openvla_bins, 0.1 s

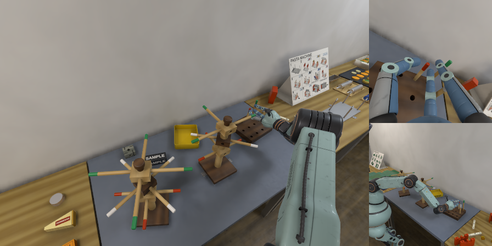R 401 -74 977, -42 -51 75, 90 -35 27, 29, tips 0 -32 146, 14 13 156, -15 9 156. Base. Head -29 42. Camera 730, 0 -74 -67

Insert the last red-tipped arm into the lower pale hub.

128 129 134 128 128 128 51 128 128 128 128 128 128 128 128 128 128 128 128 128 128
